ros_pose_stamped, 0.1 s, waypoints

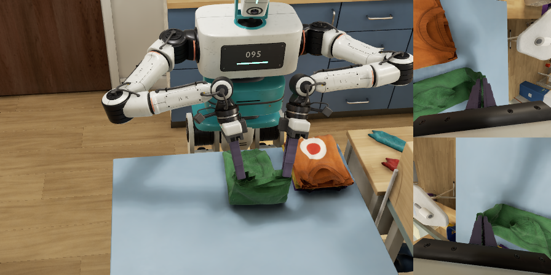R 462 -84 977, 46 17 -87, -89 2 -46, 3. L 469 51 977, 45 -18 -87, 89 -2 46, 7. Base. Camera 1487 -335 2037, -74 11 -66, 13 99 2
right_pose: {position: {x: 0.4623, y: -0.0841, z: 0.9774}, orientation: {x: -0.693, y: 0.676, z: -0.106, w: 0.229}}
right_gripper: {position: 0.0034}
left_pose: {position: {x: 0.4688, y: 0.0511, z: 0.9775}, orientation: {x: 0.705, y: 0.663, z: 0.104, w: 0.228}}
left_gripper: {position: 0.0065}
base: {forward: 0.0000, left: 0.0000, turn_left: 0.000}

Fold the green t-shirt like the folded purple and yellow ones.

right_pose: {position: {x: 0.4489, y: -0.0844, z: 0.9805}, orientation: {x: -0.694, y: 0.670, z: -0.116, w: 0.238}}
right_gripper: {position: 0.0007}
left_pose: {position: {x: 0.4550, y: 0.0514, z: 0.9804}, orientation: {x: 0.703, y: 0.661, z: 0.113, w: 0.239}}
left_gripper: {position: 0.0043}
